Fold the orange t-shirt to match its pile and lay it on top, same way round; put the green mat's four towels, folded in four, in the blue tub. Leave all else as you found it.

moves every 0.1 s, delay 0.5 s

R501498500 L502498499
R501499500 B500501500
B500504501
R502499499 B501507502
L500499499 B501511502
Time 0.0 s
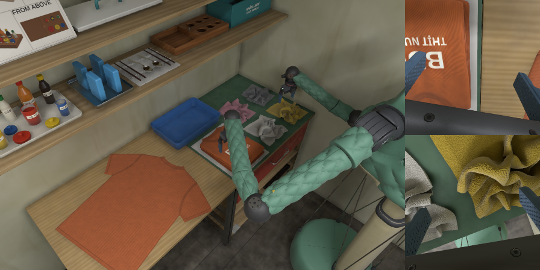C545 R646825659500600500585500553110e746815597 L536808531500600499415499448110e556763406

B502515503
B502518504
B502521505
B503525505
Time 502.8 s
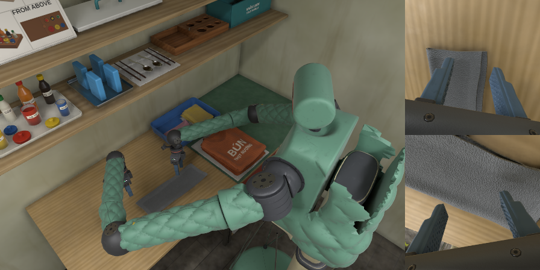C545 R465841512507596474529523593065e578786576 L402833472518596477451529582046e427749367

R495501486508516500500 L502489496506503504500
R498503490507513500500 L503489497506503504500
R498506492505510500500 L503489497506503504500e501495490
R499510495504507500500 L503490496506503504500
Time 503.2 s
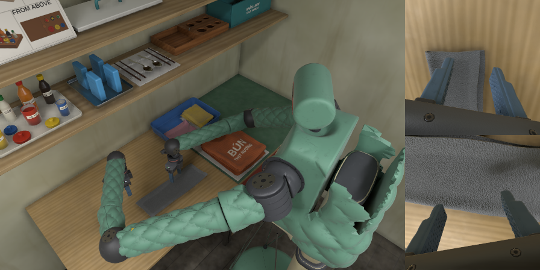C545 R461842503502599485549512586068e573789571 L402829471512598483453521586043e428747362

R500512496503506500500 L502490496506504504500
R500512497503505501500 L503491497505503504500
R500507499502503501500e494501495 L503493498503502502500
hold
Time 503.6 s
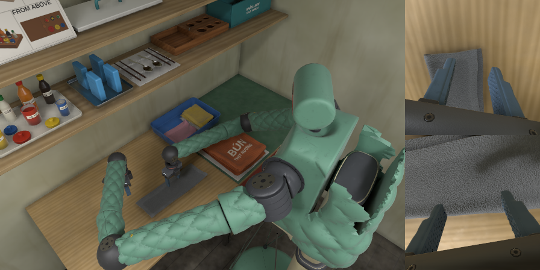C545 R458843497500600496566503575068e568791565 L402825470506599492457510590042e428745354

L501498500500500500500
hold
R502499500
R502504501
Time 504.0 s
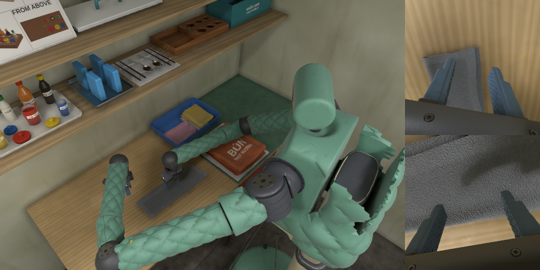C545 R458849495500600501573500569068e566794561 L403822468500600500461500592042e429742346

R501509502
R500513503499500500500
R500516503
R501515503
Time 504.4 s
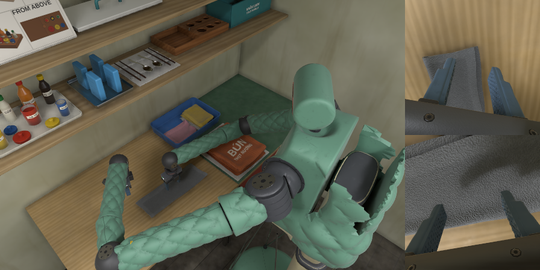C545 R458849496500600501573500568068e566794561 L402822468500600500461500592042e429742346

R501512503
R501506502500500500500
L502498500
hold
